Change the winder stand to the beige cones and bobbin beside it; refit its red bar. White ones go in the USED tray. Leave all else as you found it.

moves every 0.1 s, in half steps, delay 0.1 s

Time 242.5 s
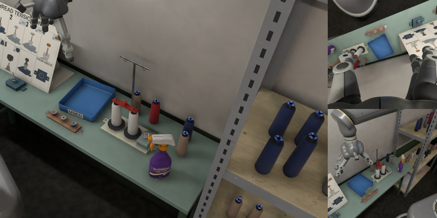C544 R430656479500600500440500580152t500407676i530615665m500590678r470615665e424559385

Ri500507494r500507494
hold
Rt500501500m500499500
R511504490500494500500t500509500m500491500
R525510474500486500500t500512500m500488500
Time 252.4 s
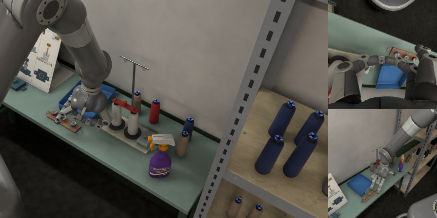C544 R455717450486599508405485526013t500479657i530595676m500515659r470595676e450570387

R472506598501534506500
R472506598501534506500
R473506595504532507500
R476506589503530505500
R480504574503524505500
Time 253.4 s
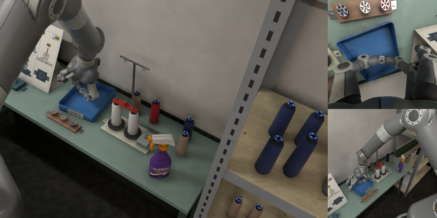C544 R443720490483597516430476567013t500479657i530595676m500515659r470595676e444583410

R502500499503500501500
hold
hold
R500522500t500512494i500499500m500480489r500499500
R500544500t500509495m500485492
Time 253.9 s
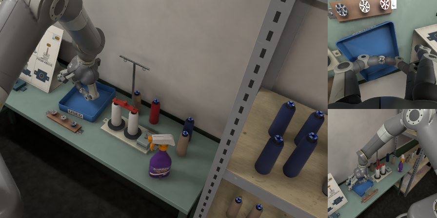C544 R443720490482597517430475567013t500479657i530595676m500515659r470595676e444582410

R500552500t500507497m500487494
R499546498t500506497m500489495
R499538498t500505498i500501500m500490495r500501500
R502528499m500491495
R502514499t500504499m500492496
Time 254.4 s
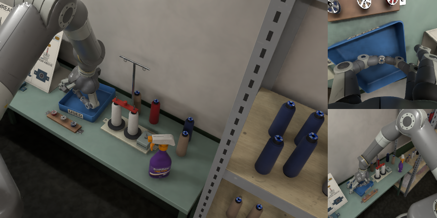C544 R443732490482597517430475567014t500479657i530594676m500516661r470594676e447590415

hold
R500500500m500493496
Rt500504498
Rt500503498m500495497
Rt500501499m500498499r500499500
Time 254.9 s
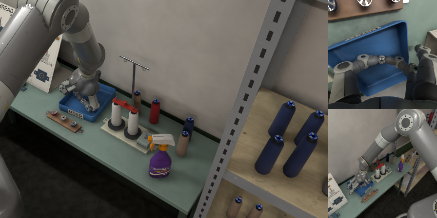C544 R443734490482597517430475567014t500478658i530594676m500516661r470595676e448591415

Rt500499500m500501500r500501500
Rt500498500m500502500r500501500
Rt500496500m500503500
Rt500495500m500504500
Rt500495500i500515492m500506499r500514492
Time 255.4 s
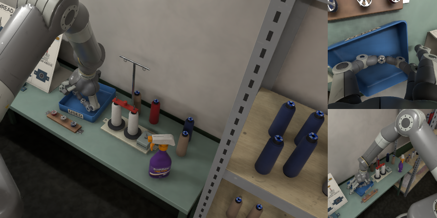C544 R443734490482597517430475567021t500475658i530594676m500519661r470596676e448591415

Ri500520489r500520488
Rt500497501i500523486r500520487
Ri500515489r500515489
Ri500510492r500510492
Ri500506495r500506495
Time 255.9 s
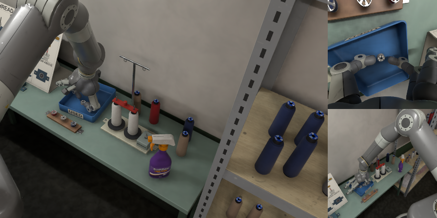C544 R443734490482597517430476567030t500471658i530620661m500524660r470620661e448591415

Rr500503497
Ri500501499
Rr500501499
R500498500
R500476500i500502498
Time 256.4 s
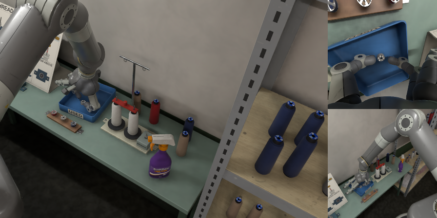C544 R443734490483597517430476567030t500471658i530623659m500524660r470624657e447591416

R500450500t500501500
R498432496500498500500t500503500
R496432493499494498500i500503497
R494450489498488496500
R492470484497482495500
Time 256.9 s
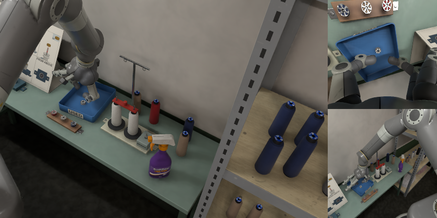C544 R443719489483597517427476564028t500473658i530623659m500524660r470624657e445582410

R488490477496474493500
R483502471496470493500e483490498
R481506467495468491500
R481506467497466490500
R483506466497464490500
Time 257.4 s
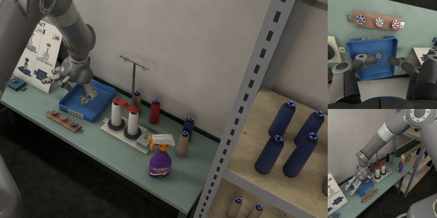C544 R439718481487599510411484543028t500473658i530622659m500524660r470624657e440578407

R483506466495464491500
R481506467497466490500
R481506467496466488500
R483506466496466488500
R483506466495466491500
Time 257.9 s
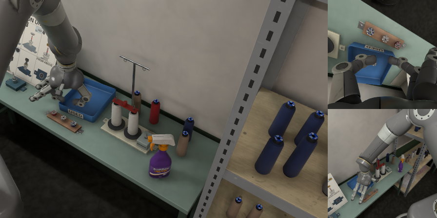C544 R434720472494600504401494511028t500473658i530622659m500524660r470624657e436575406

R483506468495468491500
R483506471498470492500
R486504478499476494500
R492502484497484495500
hold
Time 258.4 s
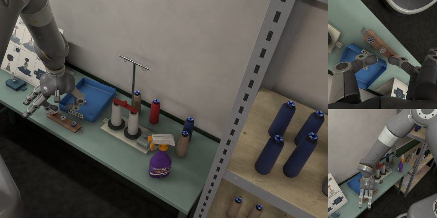C544 R430721464501600501401501483028t500473658i530622659m500524660r470624657e432572405

R499500498
R500500500500500500500
hold
hold
R499514498
R498528496
